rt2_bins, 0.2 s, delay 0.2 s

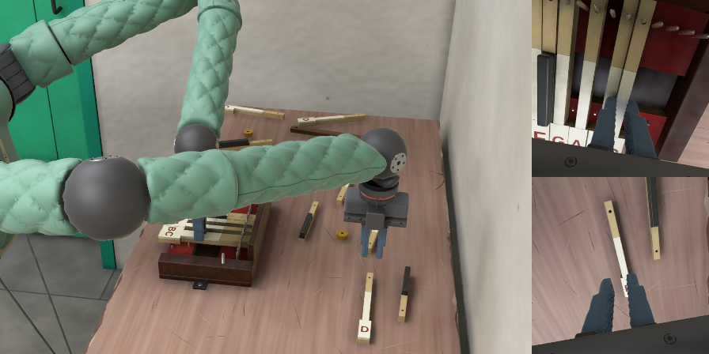R 937 -109 143, 0 0 -100, 100 -4 0, 16. L 583 15 57, -1 0 -100, -1 -100 0, 11. Base. Camera 892 -1284 1024, -11 84 -53, 99 13 1

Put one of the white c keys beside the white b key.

0 128 128 128 128 128 128 218 128 128 130 128 128 128 194 128 128 128
